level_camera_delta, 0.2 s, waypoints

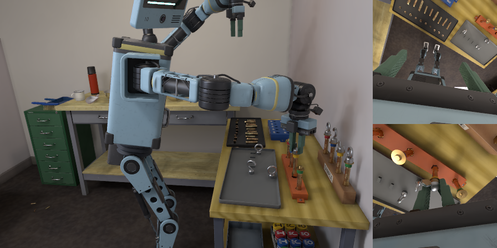R 373 423 919, 0 100 0, 57 0 -82, 21. L 239 22 1393, 1 100 0, 10 0 -99, 110. Base. Camera 558, -2 31 95, 100 6 0

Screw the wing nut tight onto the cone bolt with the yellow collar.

R500505500500493500479 L500500500 B500500500
